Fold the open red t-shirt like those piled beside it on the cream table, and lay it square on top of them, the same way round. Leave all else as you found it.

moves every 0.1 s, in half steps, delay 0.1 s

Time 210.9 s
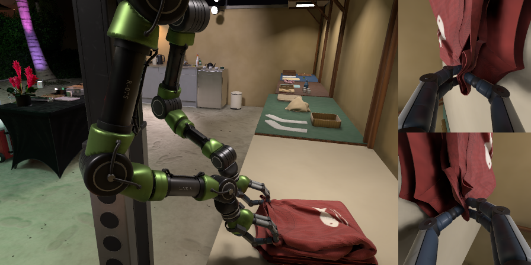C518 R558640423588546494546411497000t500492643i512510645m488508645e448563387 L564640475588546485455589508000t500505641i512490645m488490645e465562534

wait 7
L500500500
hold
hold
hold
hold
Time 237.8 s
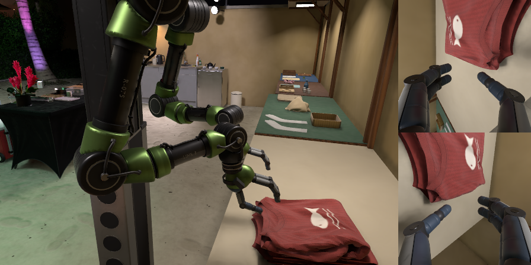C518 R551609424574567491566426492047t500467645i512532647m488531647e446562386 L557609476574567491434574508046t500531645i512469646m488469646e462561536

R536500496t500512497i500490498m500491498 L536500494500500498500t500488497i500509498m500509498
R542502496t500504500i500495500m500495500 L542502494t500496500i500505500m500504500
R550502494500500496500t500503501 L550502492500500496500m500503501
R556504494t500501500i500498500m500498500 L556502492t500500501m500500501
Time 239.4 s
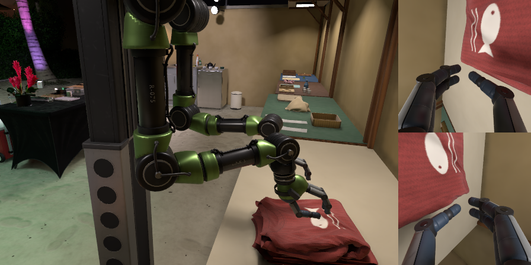C518 R591614420578562491561421493010t500486644i512514645m488514645e473568402 L597614470578562490439579507014t500516645i512485647m488484647e486568514

R584516492t500499500i500499500m500500501 L582516488500500496500t500496499i500503499m500504499
R584518492500500496500t500510496i500492497m500492497 L582518488t500499500i500501500m500503500
R582520492t500503499i500497499m500498499 L582522488500500496500
R578524492500500496500t500507498i500495498m500494498 L578524490
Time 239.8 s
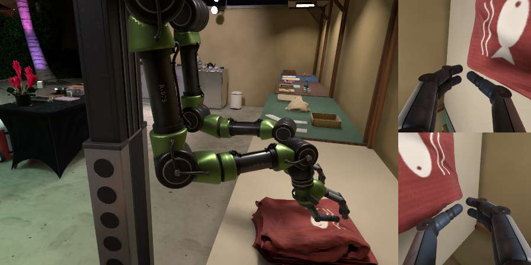C518 R605616419579560491560420493002t500490643i512509645m488510645e485568405 L610617469579560490440580508008t500513645i512488646m488488647e496568509

R568526494t500506498i500494498m500494498 L570528490
R558530494t500495503i500504502m500503502 L562530492500500498500
R546538496t500493503 L550538494
R536548498 L540544494
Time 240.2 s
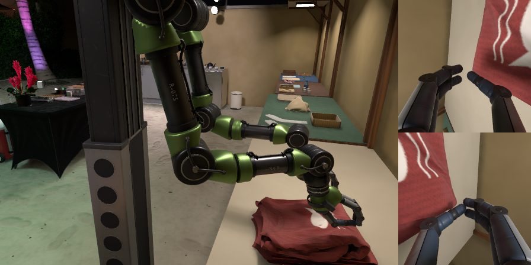C518 R616621418580559491559419493000t500492644i512508645m488508645e495566406 L621622467580559490441581508008t500513645i512488646m488488647e506566505

R526556498 L530552496
R518560498i500501500 L522558496
R512560498 L516556498
R508554500 L508554500
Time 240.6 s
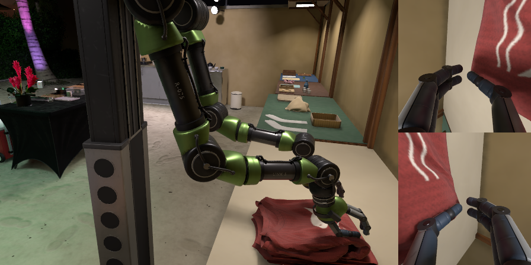C518 R620630417580559491559419493008t500487645i512512647m488511647e502565407 L626630466580559490442581508008t500513645i512488646m488488647e513565503

R504546500 L504544500
R502538500 L502538500
R498530500 L500530500
R498524500 L500524500
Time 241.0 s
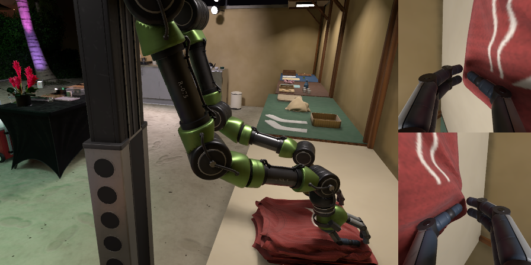C518 R621637417580559491559419493007t500487645i512512646m488512647e505563408 L628637466580559490442581508008t500513645i512488646m488488647e516564501

R498516500
hold
Rt500498501
Rt500497502
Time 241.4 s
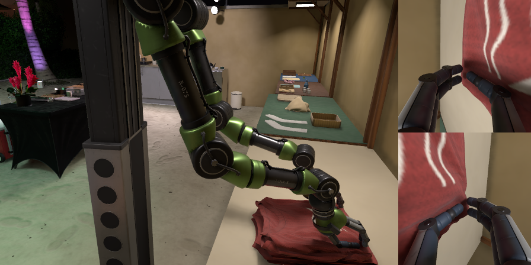C518 R621639417580559491559420493005t500489645i512512646m488512647e507563408 L628640466580559490442581508007t500512645i512488646m488488647e518563501

Rt500496502 Lt500502501
Lt500503501
Rt500495501
hold
Rt500495501 Lt500504501
Rt500495501
hold
Rt500495501
R498504500
Rt500495502 Lt500504501
Rt500495502
hold
Rt500495501
hold
hold
hold
Lt500503501
hold
hold
hold
Rt500495502
hold
Lt500502501
hold
hold
Rt500495501
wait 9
Lt500503501
hold
hold
hold
Rt500496501
hold
hold
hold
L498504500
R498506500 L498506500
R498508500 L500508500
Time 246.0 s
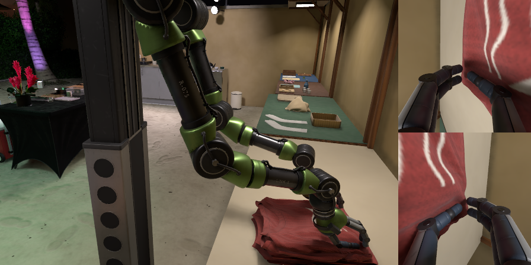C518 R622639417580559491559420493008t500487645i512512646m488512647e507563408 L628640466580559490441581508008t500513645i512488646m488488647e518563501

L500508500
L500508500
hold
R498508500498502498500
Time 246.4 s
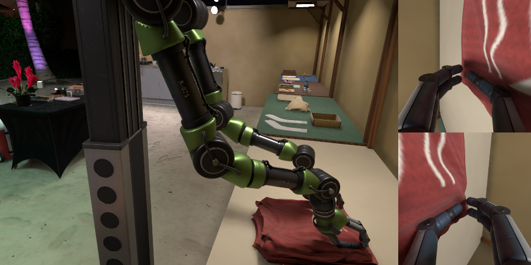C518 R622639417580560491559420493008t500487645i512512646m488512647e507563408 L628640466580559490441581508008t500513645i512488646m488488647e518563501

Rt500495501
hold
R496506500500500498500 Lt500505502
Rt500494502
hold
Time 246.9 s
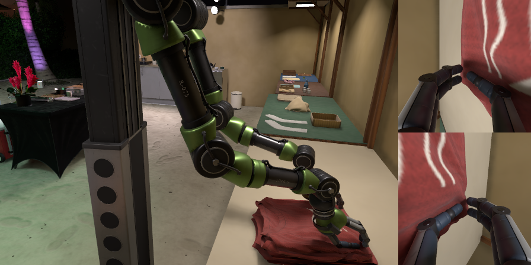C518 R622639417580559490559420493007t500488645i512512646m488512647e507563408 L628640466580559490441581508007t500512645i512488646m488488647e519563500

hold
Lt500505501
R498508500
R498504500 L498502502
R498498500 L498496502
R496490500 L498486502
R496480500 L498478500t500505501
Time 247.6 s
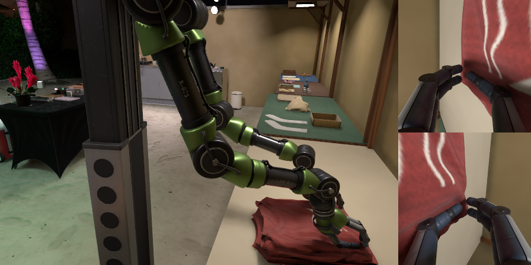C518 R622639417580559490559420493008t500487646i512512646m488512647e507563408 L628640466580559490441580508008t500513645i512488646m488488647e518563501

R496470500 L496468500
R494460500t500497501 L494460500
R492450502 L492450500
R490444502t500501500 L492442502t500497500
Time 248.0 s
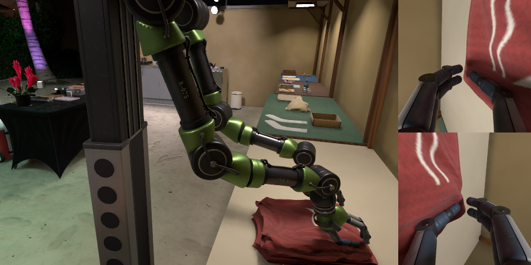C518 R622636417580559490559419493012t500483647i512512646m488512647e505564408 L628637466580559490441581508012t500517646i512488646m488488647e516564501

R484438502t500501499i500502500m500502500 L486436502t500498499i500498500m500498500
R478430500500500500500t500502499 L478430506
R466430500500500502500t500499499i500504500m500504500 L466430506500500502500t500502499i500496500m500496500
R456432502t500499499 L458432508t500502500
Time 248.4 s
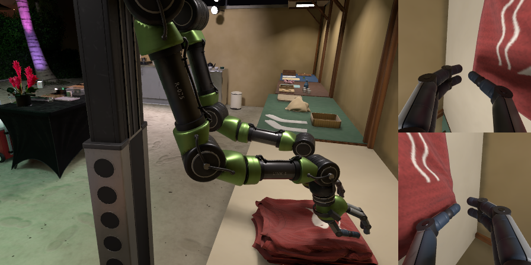C518 R619627417580559490559419493012t500484646i512513646m488513647e501565407 L626627467580559490441581508011t500515646i512487646m488487647e512565503

R448440502500500504500t500497499i500505500m500505500 L450440510t500504500i500495500m500495500
R444450504 L444448510500500502500
R438460504500500504500t500496500i500505500m500505500 L440456510500500504500t500504500i500495500m500495500
R434466506i500503500 L434464510t500503500i500497500
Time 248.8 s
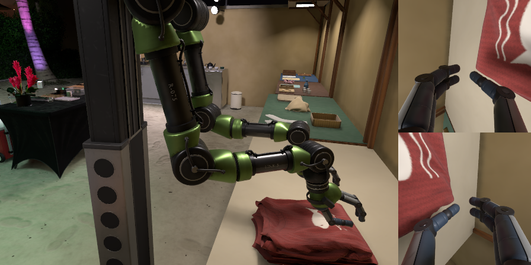C518 R612617418579560490560420493019t500482645i512518646m488517647e494566406 L619618468579560490440580508019t500519645i512482646m488483647e505567506

R428470506500500504500t500495500i500504500m500505500 L428468510500500504500t500505500i500496500m500495500
R422472506i500503500 L424472512500500504500i500497500
R418476506500500504500t500495500i500505500m500505500 L418474512t500505500i500495500m500495500
R414478508502500504500 L416478512500500504500t500503500
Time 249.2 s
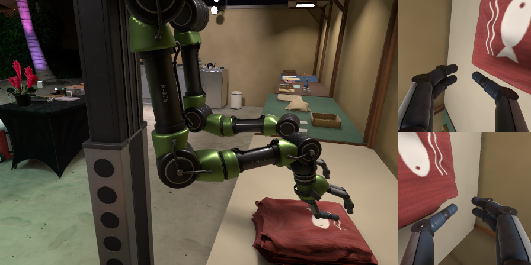C518 R602612418578562490561421493028t500477645i512522647m488522647e485568405 L609612469578562490439579508028t500523645i512478646m488478647e497568509

R416482508502500504500t500496500i500505500m500504500 L414482512500500504500t500504500i500495500m500496500
R416486508t500497500m500503500 L416486512
R418490508500500504500t500496500i500504500m500504500 L418490512502500504500t500504500i500496500m500496500
R420492510i500503500 L420492512t500503500i500497500
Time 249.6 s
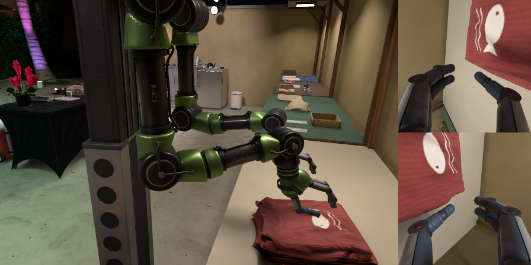C518 R589609419577564491563423492037t500473645i512527647m488526647e474568402 L596609471577564490437577508037t500528646i512473647m488474647e487568513

R420492510500500504500t500495500i500504500m500505500 L420492512t500505500i500496500m500495500
R420494510 L420494512500500502500
R420494508t500495500i500505500m500505500 L420494510500500504500t500505500i500495500m500495500
R420496508500500502500 L420496510t500503500
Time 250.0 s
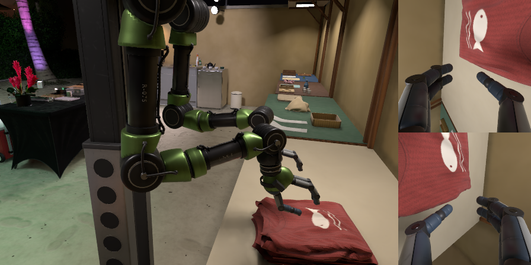C518 R577608421575565491565424492045t500468645i512530647m488531647e464567399 L583608473576565491436576508046t500532646i512470647m488469647e478567519

R422496508t500496500i500505500m500505500 L422496510t500504500i500495500m500495500
R426498510500500502500t500497500 L426496510500500502500t500503500
R432498508500500502500t500495500i500505500m500505500 L434498510t500505500i500495500m500495500
R440498508 L440498508
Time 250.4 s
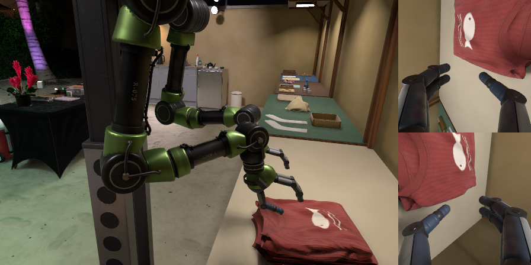C518 R565608422575566491565425492054t500464645i512535647m488535647e455565394 L571608474575566491435575508054t500536646i512465647m488465647e470565525

R448498506500500502500t500495500i500505500m500505500 L448498508t500505500i500495500m500495500
R456498506m500503500 L454498506500500502500
R464500504t500496500i500505500m500504500 L462498504t500504500i500495500m500496500
R470500504i500503500m500503500 L470500504t500503500i500497500
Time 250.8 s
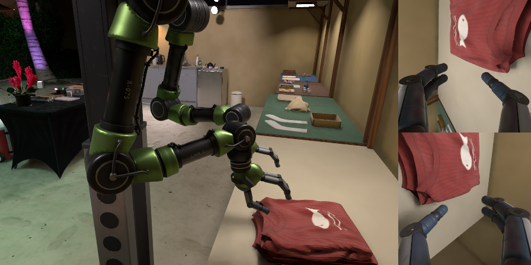C518 R556607423574566491566425492064t500459645i512540647m488540647e449563390 L563607475574566491434575508064t500541646i512460647m488460647e465563531

R478500504 L478500502
L488500502
Lm500499500
hold
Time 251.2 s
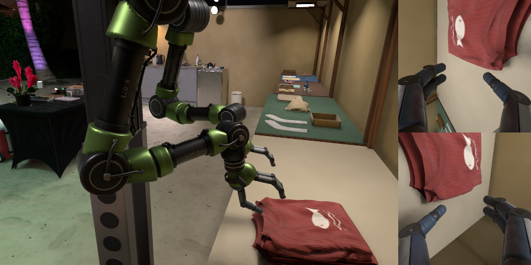C518 R552607424574567490566425492069t500456645i512542647m488542647e447562387 L559608476574567491434574508069t500544646i512458647m488458647e463562534

hold
R504500500 L504502500500500498500
R508502498500500498500 L508502498500500496500
R516504498500500494500 L516504496500500494500
R522508498500500492500 L522506496500500492500
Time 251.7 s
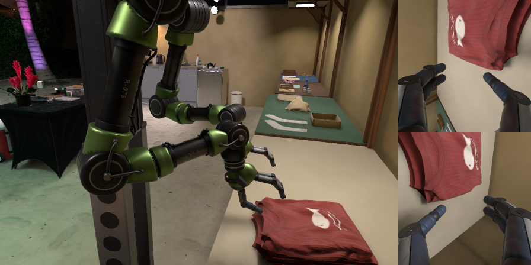C518 R553608424574566491566425492069t500456645i512542647m488542647e447562387 L559608476575566491434575508069t500544646i512458647m488457647e463562534

R528512498498500490500 L528510494498500490500
R534516498498500488500 L532516494498500488500
R536518496498500486500 L536520494498500486500
R538522496498500484500 L538522494498500484500
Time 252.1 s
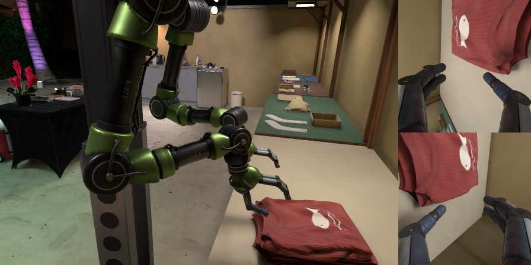C518 R557609423578562490562422493069t500456645i512542647m488542647e448563388 L564609475578562490439579508069t500544646i512458647m488457647e464562533

R536524496498500484500 L538524494498500484500
R536528498498500486500 L536528494498500486500
R532530498498500486500 L532530494498500486500
R530532498498500486500 L530532494498500488500
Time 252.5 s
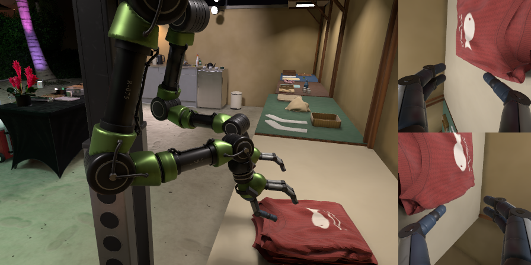C518 R563613423582556490555417493069t500456645i512542647m488542647e449564390 L570613474583555490445583507069t500544646i512458647m488457647e465563531

R526534496498500488500 L526534494498500488500
R524536496498500488500 L524536496498500488500
R520536498500500490500 L520536496498500488500
R518538498500500490500 L516538498498500490500
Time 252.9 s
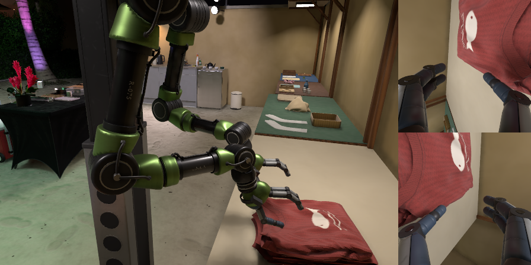C518 R568618422586550489550413494069t500456645i512542647m488542647e451564391 L575619473586550489451587506069t500544646i512458647m488457647e467564529

R516540498500500490500 L514540498498500490500
R514544498498500490500 L512544498500500492500
R508546500 L510546498500500492500
R504546500 L506544498
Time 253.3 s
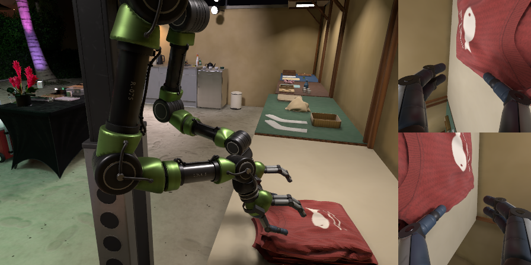C518 R571625422589545489545411494069t500456645i512542647m488542647e453565392 L577625473589545489455589505069t500544646i512458647m488457647e468564528

R502540500500498498500 L502540500
R500534500 L500534500
R500526500 L498528500
R498520500 L498522500
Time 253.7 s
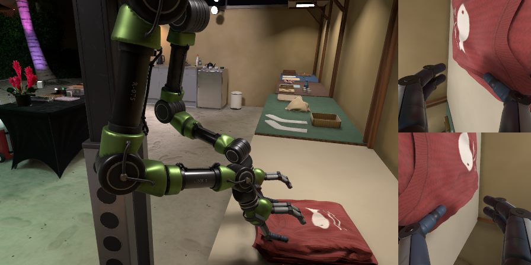C518 R571631422589544489544410495069t500456645i512542647m488542647e454565393 L578631473589544489457590505069t500544646i512458647m488457647e470565527

R498512500
R498508500
Rt500499500
Lt500501500
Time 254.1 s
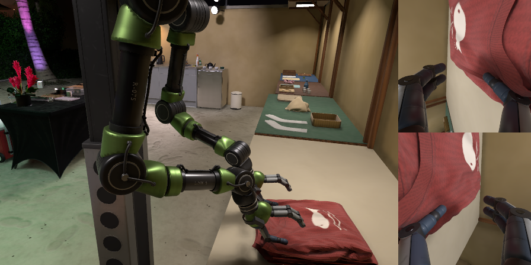C518 R571633422589544489544410495068t500457645i512542647m488542647e455565393 L578633473589544489457590505069t500543646i512458647m488457647e470565527

hold
Lt500502500
Rt500498501
hold
Rt500497500
R500498500t500497500 L500498500
R500494500 L500494500
R500490500 L500490500t500503500
R498484500 L500484500
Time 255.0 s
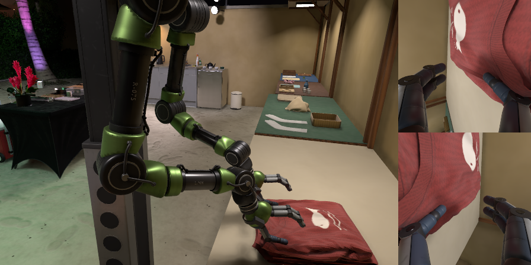C518 R571633422589544489544410495069t500456646i512542647m488542647e455565393 L578633473589544489457590505069t500544646i512458647m488457647e470565527

R498478500 L500478500
R498472500 L498472500
R500466500t500501500 L498468502t500499500
R500462500 L498464502
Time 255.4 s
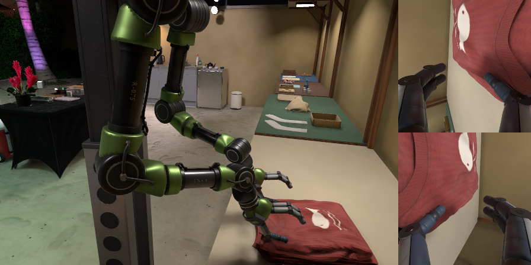C518 R571630422589544489544410495071t500454646i512542647m488542647e454565393 L578630473589544489456590505071t500546646i512458647m488457647e470565527

R500458500t500499500i500503500m500503500 L498458500t500501500i500497500m500497500
R498456500 L498454500
R496452500t500496500i500505500m500505500 L498452500t500504500i500495500m500495500
R494450502 L494450500
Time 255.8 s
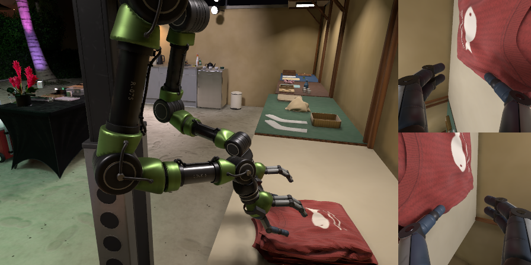C518 R571623422589544489544410495073t500454646i512544647m488545647e453565392 L578623473589544489456590505074t500546646i512456647m488455647e468564528

R488450502t500495500i500505500m500505500 L490450500t500505500i500495500m500495500
R484450502 L484450500500500502500
R480450504500500502500t500495500i500505500m500505500 L478450502t500505500i500495500m500495500
R478452504 L476452504
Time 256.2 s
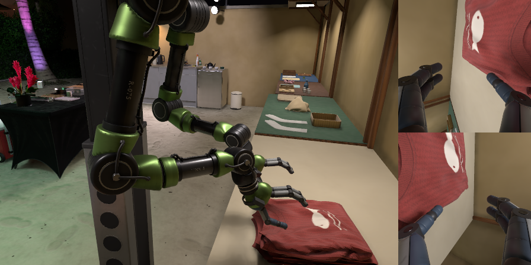C518 R570616422589544489544410495083t500449646i512549647m488549647e451564391 L576616473589544489456590505083t500551646i512451647m488451647e467564529

R474452504t500495500i500505500m500505500 L474452504t500505500i500495500m500495500
R474454502 L474454506t500503500
R474454502t500495500i500505500m500505500 L474456506500500502500t500505500i500495500m500495500
R474456500 L474456508t500503500
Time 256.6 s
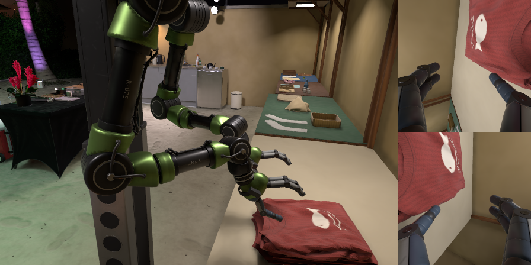C518 R566608423589545489545411495093t500444646i512554647m488554647e448563389 L572609473589545489455589505093t500556646i512446647m488446647e465563532

R472458500500500502500t500495500i500505500m500505500 L474458508t500505500i500495500m500495500
R472460498 L472460510
R470460498t500495500i500505500m500505500 L472460512t500505500i500495500m500495500
R468462494 L470460514
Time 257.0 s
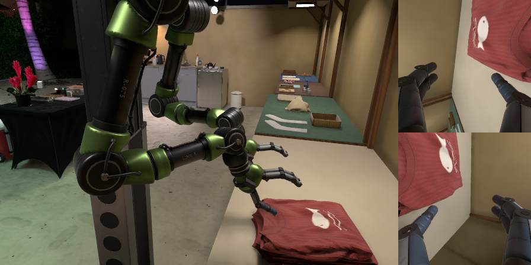C518 R562602423588546489546411495102t500439646i512559647m488559647e446562386 L568602475588546489455589505102t500560646i512441647m488441647e462561536

R466462494t500496500i500505500m500505500 L468462516t500505500i500495500m500495500
R464462492 L468462516500500502500
R462464492500502502500t500496500i500505500m500505500 L468464518t500504500i500495500m500495500
R464466490 L468466516t500503500
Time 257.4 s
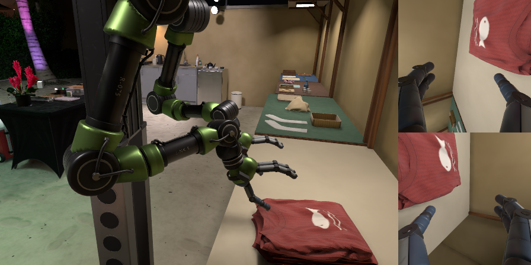C518 R557596422588546489546411495112t500435646i512564647m488564647e442560383 L564596477588546489454589505113t500566646i512436647m488436647e459559540

R466470490t500495500i500505500m500505500 L468470516t500504500i500495500m500496500
R470474492500500500500 L472474516
R472478492t500495500i500504500m500504500 L474478516t500504500i500496500m500496500
R474482492 L478482514t500503500
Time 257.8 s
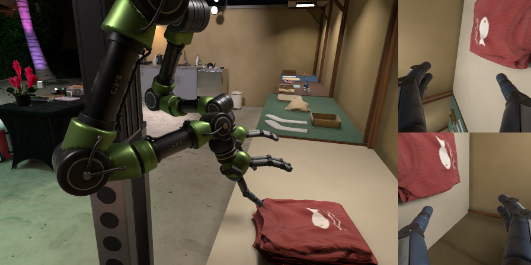C518 R551592420588547489546412494123t500430646i512569647m488570647e439558379 L559592479588547489454588505122t500570646i512431647m488431647e457556544

R478484494t500496500i500504500m500504500 L482484510t500505500i500496500m500495500
R482488494 L486488508
R488490496 L490490506
hold
